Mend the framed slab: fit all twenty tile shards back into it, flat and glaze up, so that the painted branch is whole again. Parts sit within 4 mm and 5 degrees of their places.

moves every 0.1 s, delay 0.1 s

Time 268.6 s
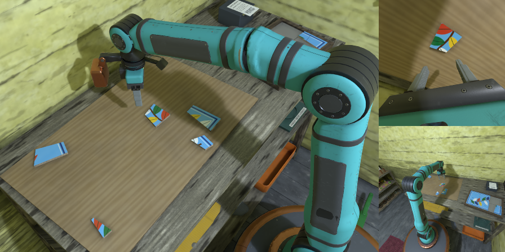C550 R458695444501600500509500400067

R430503453500488501500
R430504453500488500500
R430505453499488500500
R431506454499488500500
R434507456499489501500
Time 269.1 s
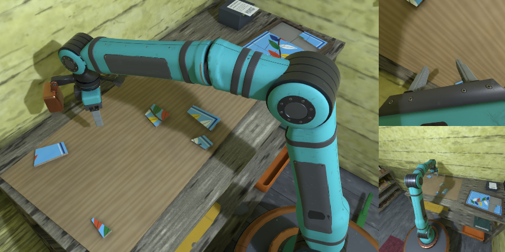C550 R426697422501600501528500404067

R437508458500490501500
R445510463500491501500
R453512468500492501500
R465512476499494501500
R476511483499496501500
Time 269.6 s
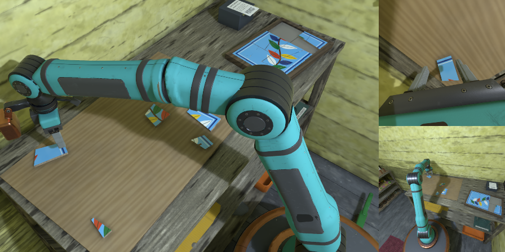C550 R403701407501600501540500408067

R487509491
R494506495500498500500
R498503498500499500500
hold
hold
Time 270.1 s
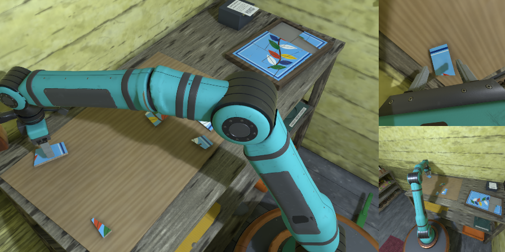C550 R397705403500600500544500410067

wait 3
R502498501
R503498502
hold
hold
R501499500
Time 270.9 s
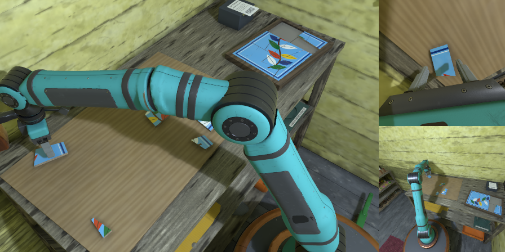C550 R397706403500600500544500410067

hold
hold
R502503500
R502507500
R502513500
R501515500
